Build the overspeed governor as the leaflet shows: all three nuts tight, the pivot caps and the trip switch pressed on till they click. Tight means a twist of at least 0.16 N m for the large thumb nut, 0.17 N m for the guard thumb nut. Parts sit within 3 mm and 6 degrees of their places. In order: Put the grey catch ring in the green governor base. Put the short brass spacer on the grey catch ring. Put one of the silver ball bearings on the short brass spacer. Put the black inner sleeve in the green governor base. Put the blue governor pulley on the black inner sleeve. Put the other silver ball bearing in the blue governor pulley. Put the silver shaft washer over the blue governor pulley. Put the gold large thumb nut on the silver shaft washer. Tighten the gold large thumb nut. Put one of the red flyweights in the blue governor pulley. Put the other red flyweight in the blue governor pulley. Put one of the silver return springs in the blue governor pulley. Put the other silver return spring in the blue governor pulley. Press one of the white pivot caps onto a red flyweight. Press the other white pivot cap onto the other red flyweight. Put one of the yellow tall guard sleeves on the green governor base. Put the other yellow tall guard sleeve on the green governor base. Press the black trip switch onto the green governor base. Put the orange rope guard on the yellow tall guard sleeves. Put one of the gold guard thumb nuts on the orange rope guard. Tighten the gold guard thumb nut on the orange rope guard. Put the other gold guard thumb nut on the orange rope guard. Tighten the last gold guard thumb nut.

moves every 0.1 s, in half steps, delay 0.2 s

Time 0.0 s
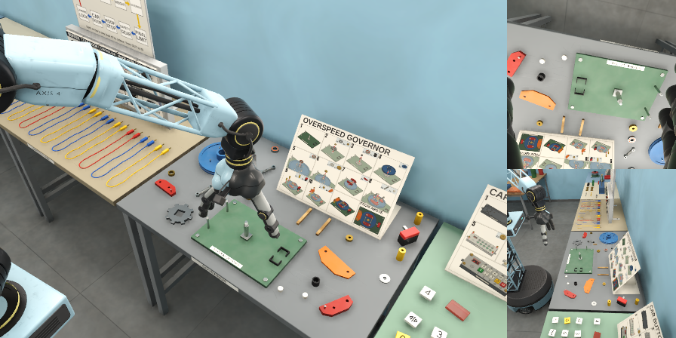C541 R492696432500600500413499549152t500408676i530590678m500590678r470590678e402571386

hold
Ri500503499r500503499
Ri500513494r500513494
Ri500520490r500520490
Ri500528483r500528483
Ri500522485r500522485
Ri500512491r500512491
Ri500506495r500506495
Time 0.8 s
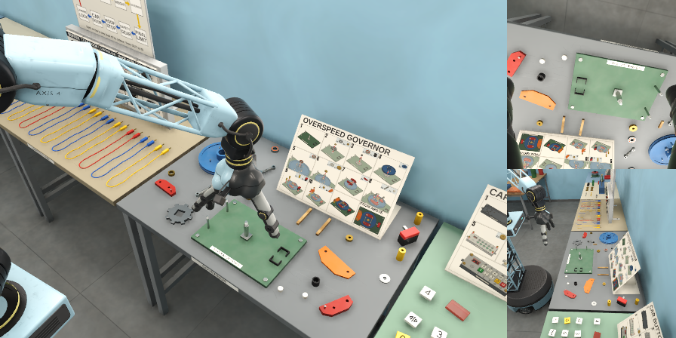C541 R492696432500600500413499549152t500407676i530615665m500590678r470615665e402571386

Ri500503497r500503497
hold
Ri500502498r500502498
Ri500504496r500504496
Ri500504496r500504496e504494502
hold
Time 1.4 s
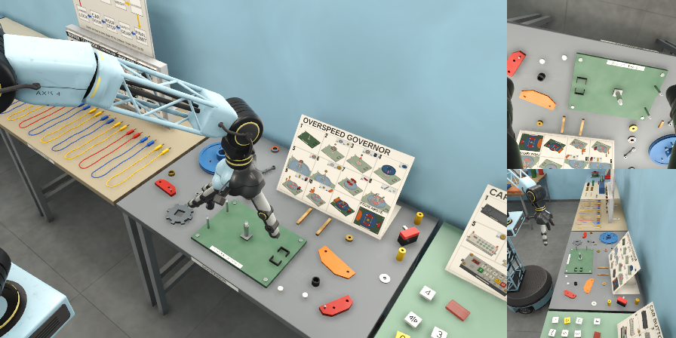C541 R492696432500600500413499549152t500407676i530622660m500590678r470622660e402571386

R500502500i500504496r500504496e510486502
Re511484500
Re513478501
Re512480503
Re514476504
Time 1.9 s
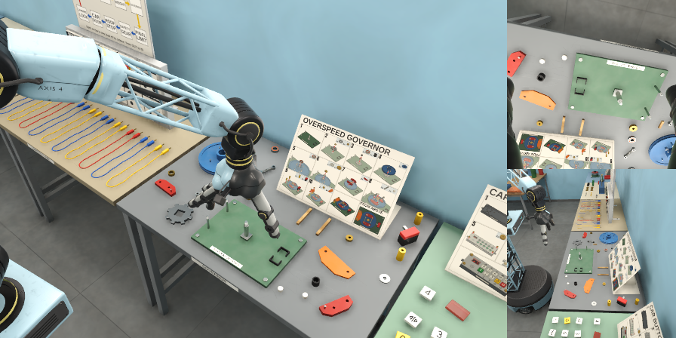C541 R492696432499600500413499549152t500407676i530622660m500590678r470622660e404568386

Re516474503
Re518472504
Re520472505
Re522470505
R500502500e524468506
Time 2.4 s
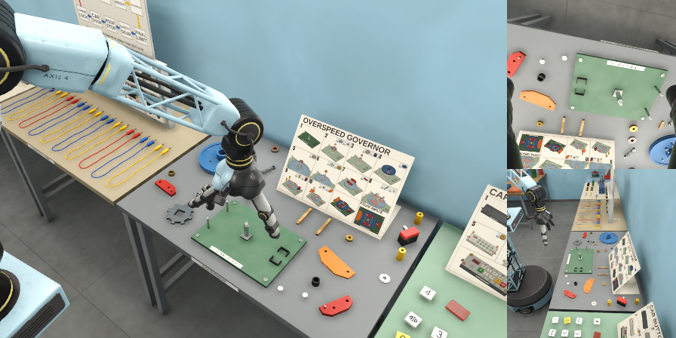C541 R492696432499600500413499549152t500407676i530622660m500590678r470622660e408562387

Re525468507
Re524468506
Re524470506
Re524470506
Re524470506
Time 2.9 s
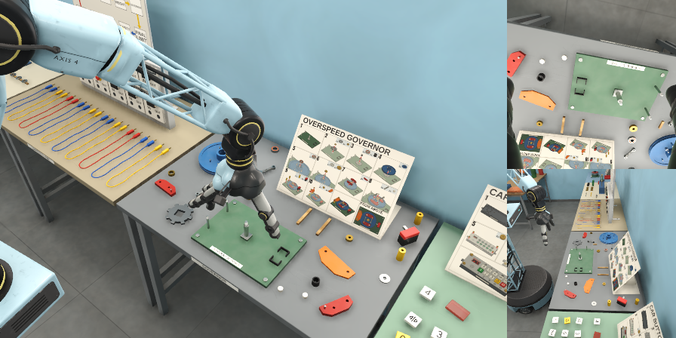C541 R492696432499600500413499549152t500407676i530622660m500590678r470622660e414555389

Re525470507
Re525470507
Re527472508
Re526472510
Re526472510
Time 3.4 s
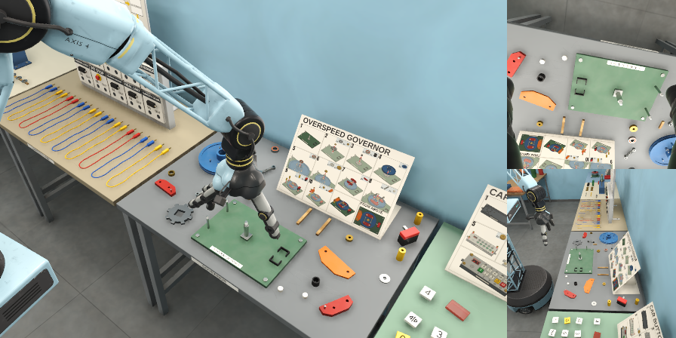C541 R492696432499600500413499549152t500407676i530622660m500590678r470622660e420547390

Re526472510
R500500500e526474510
Re526476510
Re525476509
Re525476509
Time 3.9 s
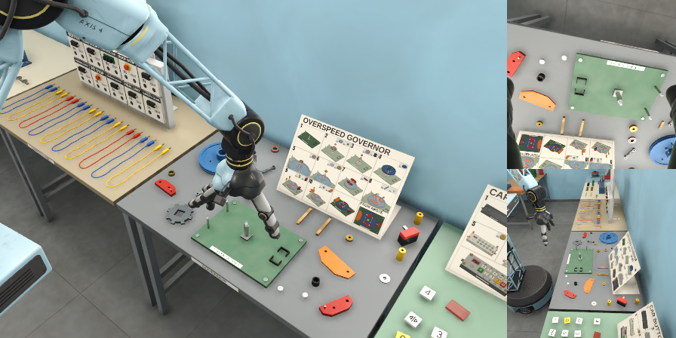C541 R492696432499600500413499549152t500407676i530622660m500590678r470622660e427540393

Re526476511
Re526476511
Re524480511
Re518484508
Re514488508
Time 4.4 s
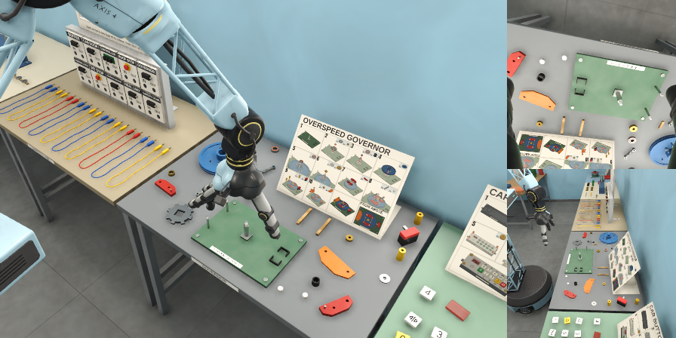C541 R492696432499600501413499549152t500407676i530622660m500590678r470622660e433535395

Re510488507
Re509490504
R500498500
Re505494502
hold
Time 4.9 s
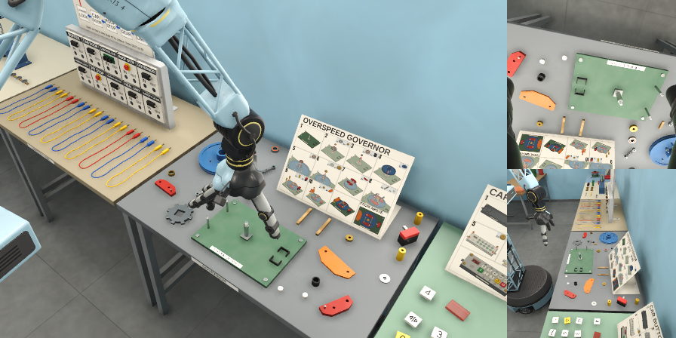C541 R492696432499600500413499549152t500407676i530622660m500590678r470622660e437532397

hold
hold
hold
hold
B504500495
B512500486
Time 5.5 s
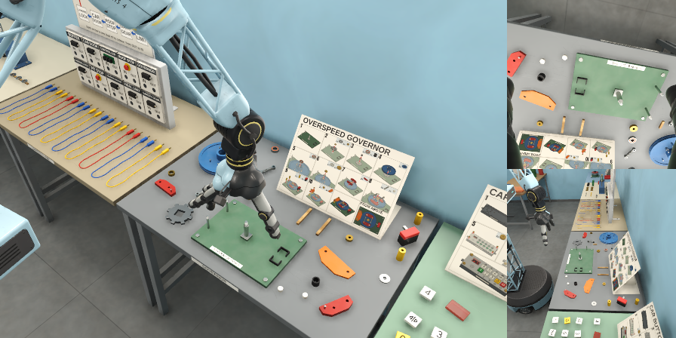C541 R492696432499600501413499549152t500407676i530622660m500590678r470622660e438531398

B522500474
R504502502 B531499464
R503500499 B539498454
B546498445
R501500498 B553497439
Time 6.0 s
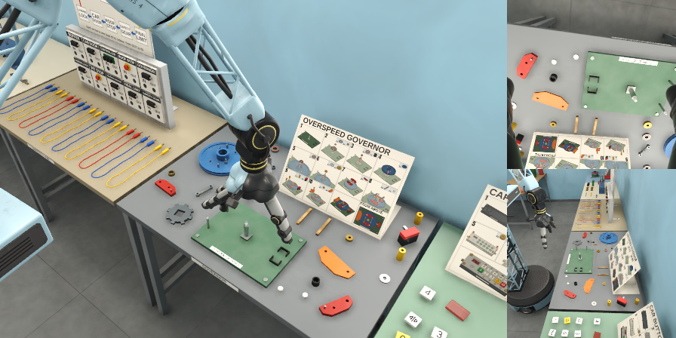C541 R500696430500600501416499554152t500407676i530622660m500590678r470622660e444531399

B559496431
B564496426
B567495423
R501500498 B569495420
B569495419
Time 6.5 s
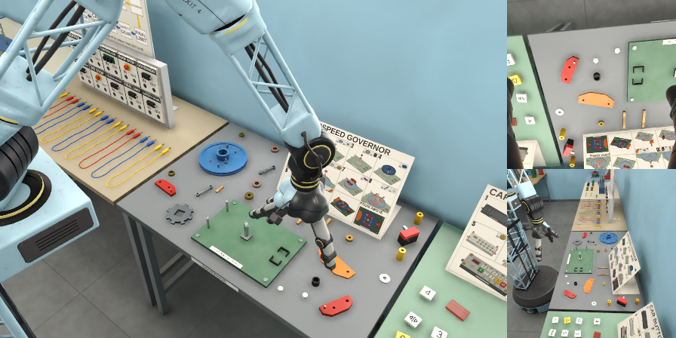C541 R530696414500600501432499573152t500407676i530622660m500590678r470622660e465531398

B569495421
B567495422
B564495426
B559496432
R498498499 B553496439
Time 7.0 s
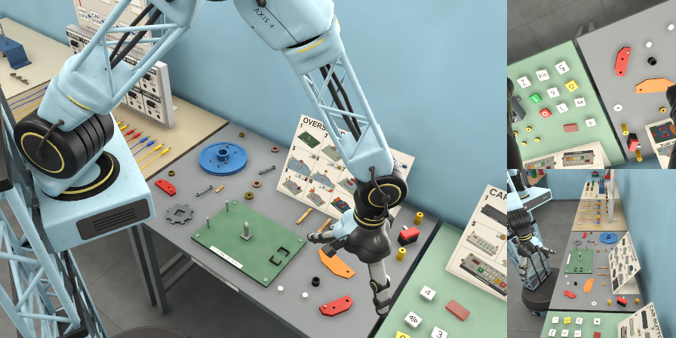C541 R557696389500600501455499589152t500407676i530622660m500590678r470622660e491531392

B547497447
B539498455
R499498502 B531498466
B522499475
R497498501 B513499486
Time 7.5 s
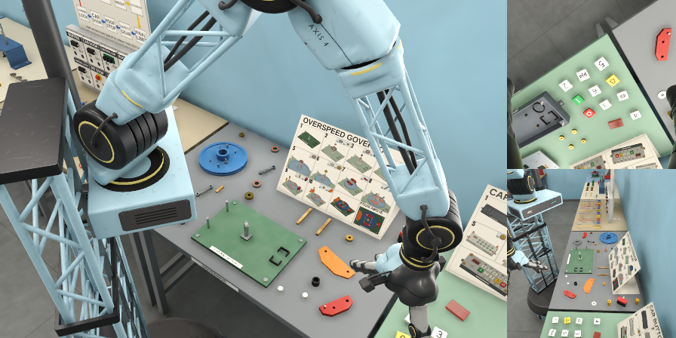C541 R572696368500600501473499596152t500407676i530622660m500590678r470622660e508531383

R500500504
hold
hold
hold
hold
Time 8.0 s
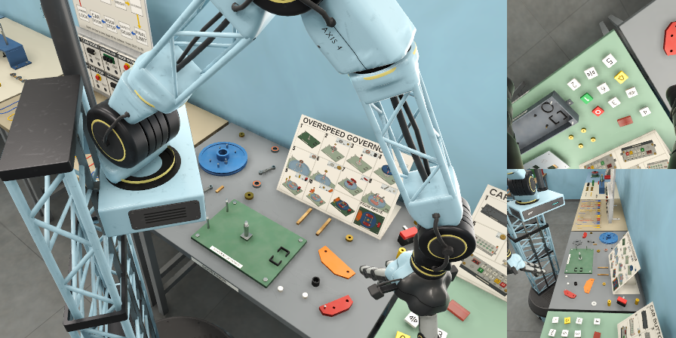C541 R575696365500600501476499597152t500407676i530622660m500590678r470622660e513531381

hold
hold
hold
hold
R491498516499502502500t500503500i500503497m500497500r500503497
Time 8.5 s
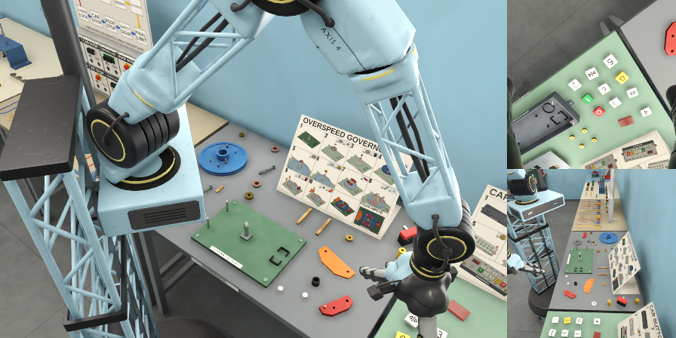C541 R575696364500600501477499597152t500407676i530622660m500590678r470622660e513531380

R480498535497504501500t500507500m500494500
R469514560497506503500t500509500m500491500
R457536577494506504500t500510500m500490500
R452550588494508504500t500510499m500490499
R448552593494508504500t500508499m500490499
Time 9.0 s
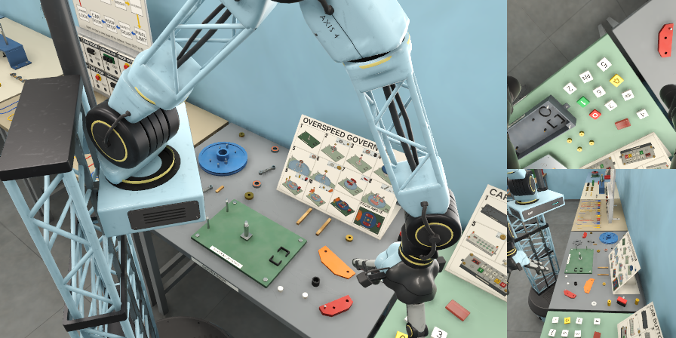C541 R570698372499600499480501598143t500415676i530621660m500582679r470621660e513529385

R444550595496508505500t500507500m500490500
R444548595496508505500t500506500m500490500
R445546594494508504500t500507500m500489500
R445544594495508502500t500507500m500488500
R440542594497508503500t500508500m500488500
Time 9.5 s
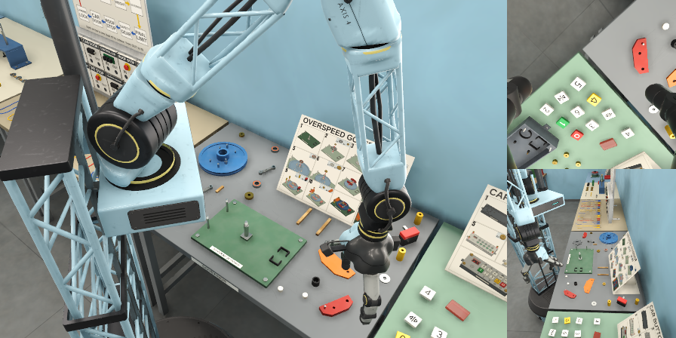C541 R556710395495600495487505599116t500427676i530621660m500566678r470621660e524531404

R439542593497510503500t500508500m500495500
R437542592497510503500t500509500m500495500
R434544593497510503500t500509500m500496500
R432542594497510503500t500509500
R431540592497510501500t500499500m500497500
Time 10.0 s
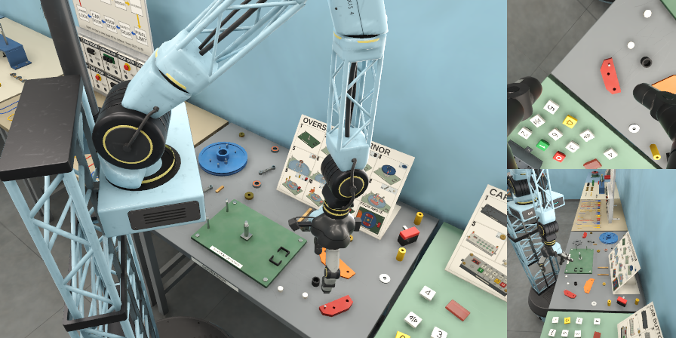C541 R541721418492599491495508600093t500438676i530621660m500554678r470621660e533537429

R431540592498510499500t500506500i500501499m500485499r500501499
R427540590498510499500t500499499i500504497m500499500r500504497
R426542587497508501500t500503499m500503500
R426540587499508502500t500504500
R424540587500508500500t500504500e496548588
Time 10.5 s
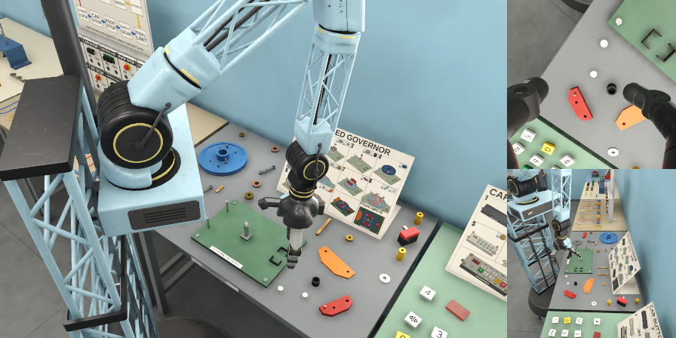C541 R523732441491599489505511599079t500443676i530622660m500545678r470622660e536547458

R422538586501510498500e491548584
R419538582501510498500e488550585
R418538581503510499500e484552585
R415538578503508499500e481552581
R412536574503508497500e475554581
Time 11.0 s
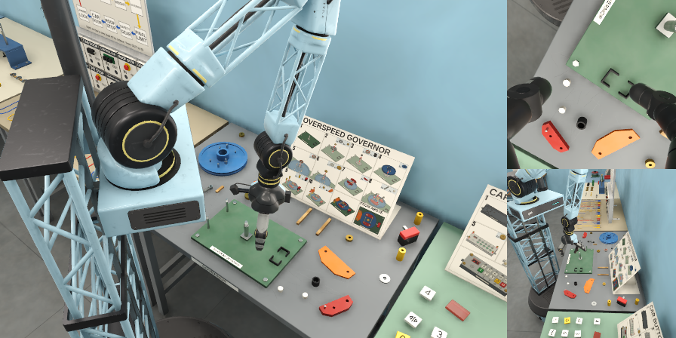C541 R504741462491599489513512598080t500447676i530625657m500550678r470625657e534559483

R410534574503510497500
R406534572503510497500
R407534570503510497500
R407534570503510497500
R407534570505510498500
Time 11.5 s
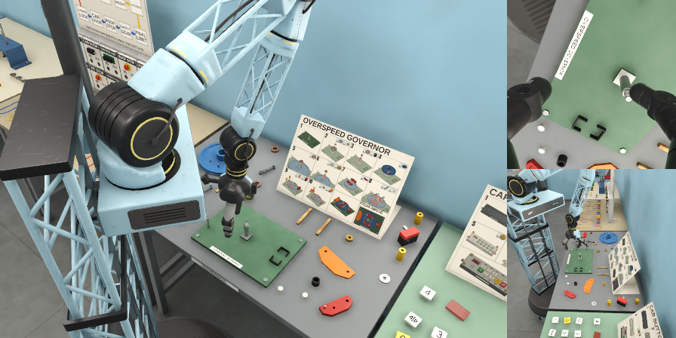C541 R481750480493599491522511597080t500447676i530625657m500550678r470625657e525573505

R406536568506510496500
R406536568506510496500
R406538568506510496500e436556564
R406538568506508496500e434552560
R409538567506508496500e429552556
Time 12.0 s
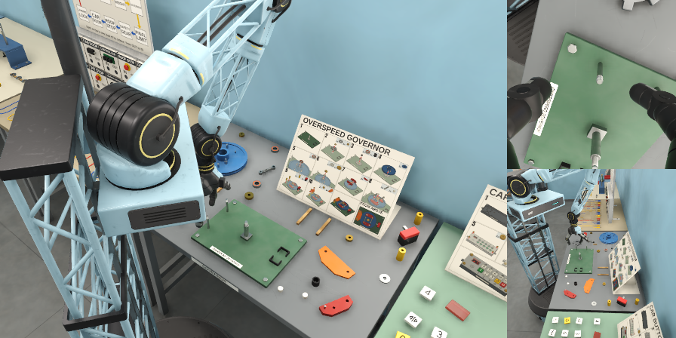C541 R458759498495600494531507595080t500447676i530625657m500550678r470625657e510587525

R411536566506508496500e427548551
R417536557506510496500
R435534543506508496500
R456530529
R479518513
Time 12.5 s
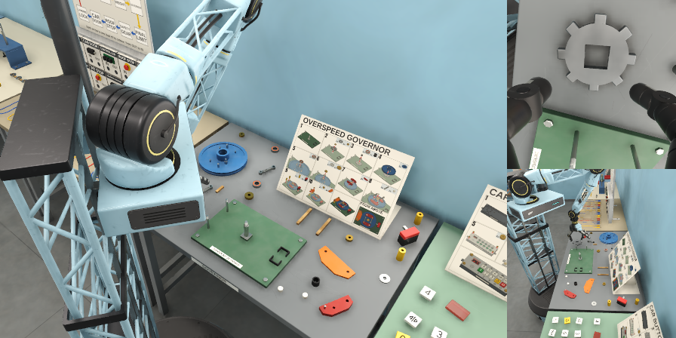C541 R436769514499600498539502592080t500447676i530625657m500550678r470625657e491599539

R493506506
hold
hold
R506514496
R511528494
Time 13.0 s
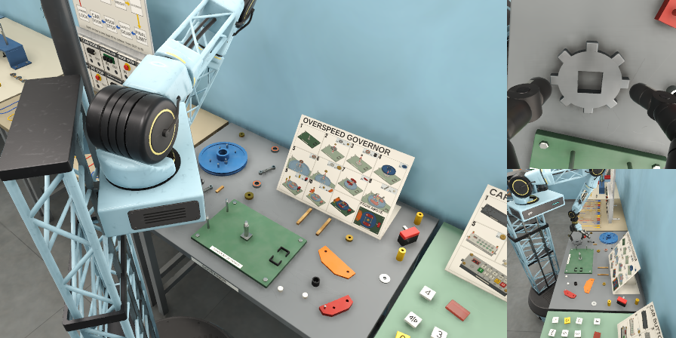C541 R432772517500600500540500592080t500447676i530625657m500550678r470625657e485604542

R510532493500502500500
R505524498
R501514498
hold
R501504498
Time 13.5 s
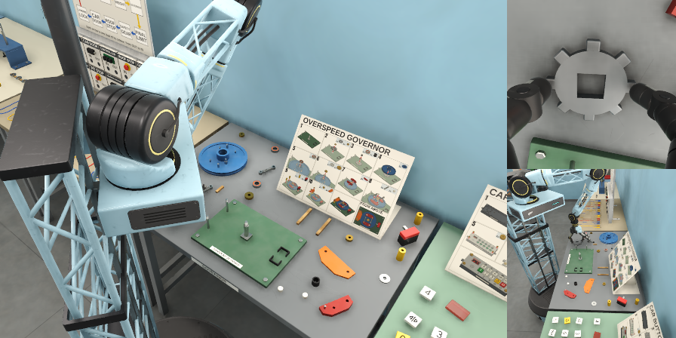C541 R434778516500600500540500592080t500447676i530625657m500550677r470625657e488610542

R501504498500500500500m500500501
Rt500501500
hold
Rt500504500m500496500
Rt500505500m500495500
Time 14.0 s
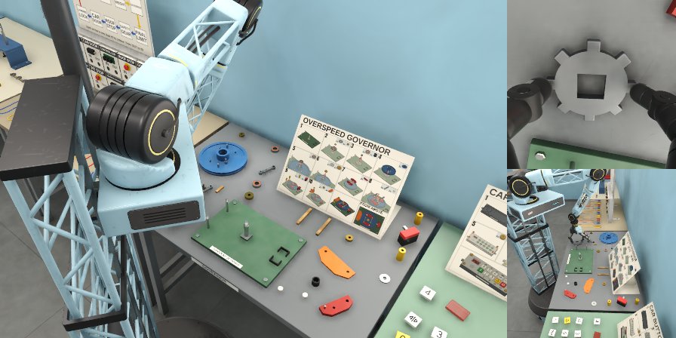C541 R434778516500600501540499592079t500448676i530625657m500551678r470625657e488611542

hold
Rt500505500
Rt500505500
Rt500505500m500495500
Rt500505500m500500501
Rt500505500
R502504501t500505500
Rt500505500
Rt500505500
Rt500505500
Rt500505500
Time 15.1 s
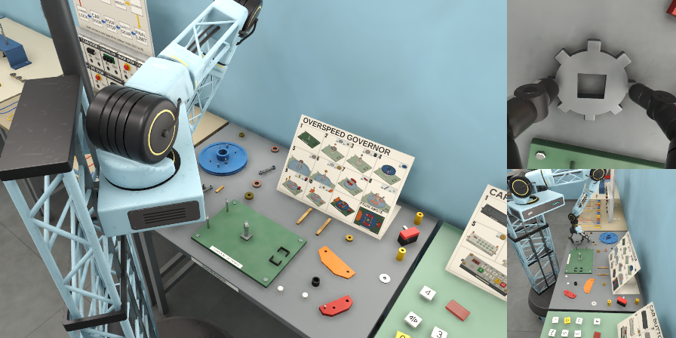C541 R434778516500600500540500592072t500454676i530625657m500549678r470625657e488610542

Rt500505499i500499501m500492499r500499501
Rt500515497i500495505m500476496r500495505
Rt500524494i500493506m500462491r500493506
Rt500527493i500492506m500459490r500492506
Ri500491507r500491507
Ri500494504r500494504
Ri500497502r500497502
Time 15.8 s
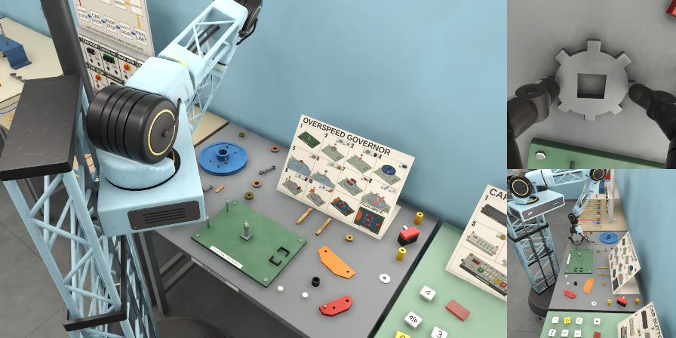C541 R434778516500600500540500592070t500455676i530614666m500549678r470614666e488610542

hold
hold
R502496501
R504486500i500502498r500502498
R507470499
R517454497500502500500
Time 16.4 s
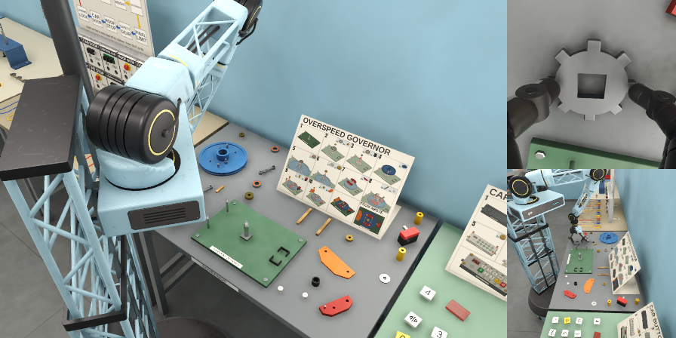C541 R434778516500600500540500592070t500455676i530606672m500549678r470606672e488610542

R538438493500504500500
R560430488498508499500e543420462
R577428480498510499500
R585430472498510499500
R591440462498510499500
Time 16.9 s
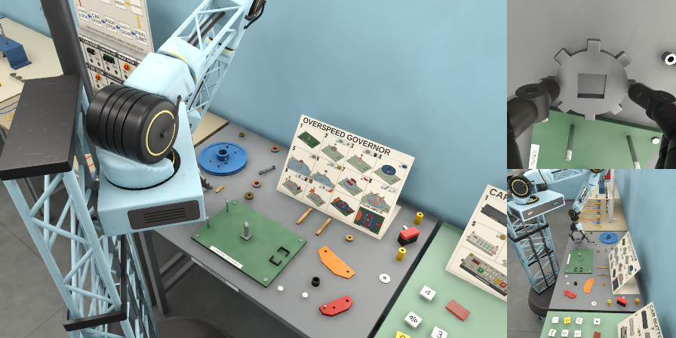C541 R443764514500600500544500590070t500455676i530602674m500549678r470602674e493597538

R595454455498512499500
R598468447500512500500
R601478445500512500500
R600484444500512500500
R598488443500512500500
